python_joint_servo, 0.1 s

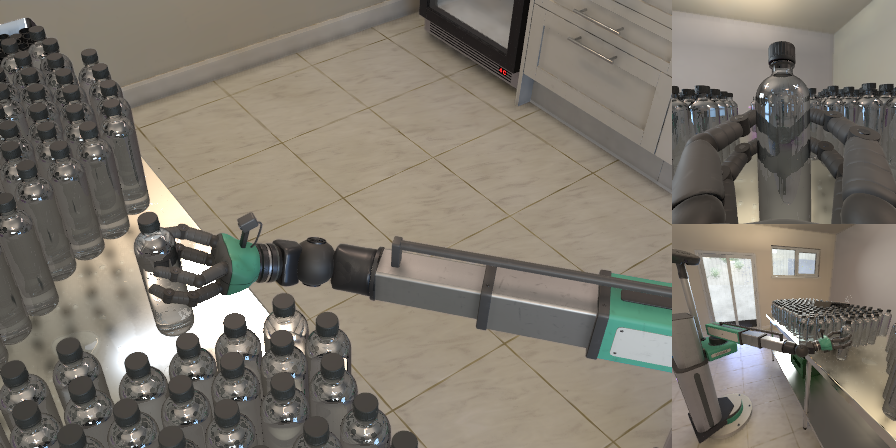R joints 77 142 142 118 -38 -23, 390 -905 149, 70 -65 29, -68 -73 1, 50, tips 18 -33 146, 18 33 146, -18 29 146, -18 -30 146. Torso joints 599. Camera 1026 -259 984, -66 -36 -66, -47 88 -1
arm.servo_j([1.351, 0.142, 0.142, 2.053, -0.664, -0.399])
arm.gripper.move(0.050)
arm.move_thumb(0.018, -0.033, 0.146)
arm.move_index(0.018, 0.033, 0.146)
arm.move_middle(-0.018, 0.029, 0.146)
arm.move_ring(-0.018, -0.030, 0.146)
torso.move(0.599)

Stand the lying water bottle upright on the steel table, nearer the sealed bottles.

arm.servo_j([1.351, 0.142, 0.142, 2.071, -0.668, -0.413])
arm.gripper.move(0.035)
arm.move_thumb(0.018, -0.013, 0.141)
arm.move_index(0.018, 0.005, 0.137)
arm.move_middle(-0.018, 0.002, 0.136)
arm.move_ring(-0.018, -0.003, 0.137)
torso.move(0.581)
